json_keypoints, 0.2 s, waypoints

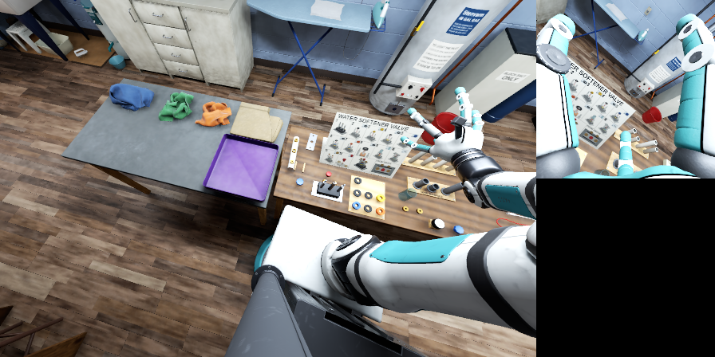R 539 -114 1342, 92 29 -26, 22 -94 -26, 158, tips 0 -90 147, 85 -28 147, 53 73 147, -53 73 147, -85 -28 147. Base. Camera -4 212 1784, 37 15 -92, 38 -93 0
{"arm": {"points": [428.3, -148.9, 1372.8, 519.3, -30.5, 1365.3, 558.7, -197.8, 1318.5], "thumb": [0.0, -89.8, 146.7], "index": [85.5, -27.9, 146.7], "middle": [52.8, 72.8, 146.7], "ring": [-52.8, 72.8, 146.7], "little": [-85.5, -27.9, 146.7]}, "base": [0.0, 0.0, 0.000]}

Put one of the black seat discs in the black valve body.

{"arm": {"points": [428.5, -149.7, 1372.5, 519.4, -31.3, 1365.3, 558.9, -198.5, 1318.3]}, "base": [1.4, 9.3, 0.000]}
